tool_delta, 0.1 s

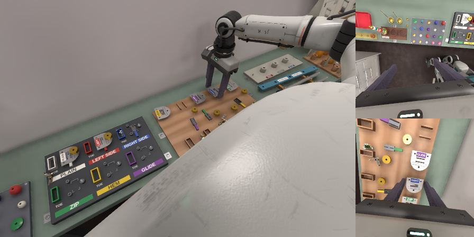R 152 490 533, 0 100 0, -53 0 85, 67. L -505 206 -144, 0 100 0, 74 0 67, 128. Base. Head -42 52. Camera 510, 0 79 61, 100 0 0

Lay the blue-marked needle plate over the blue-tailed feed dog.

R500500500500500500495 L500500500 B500500500
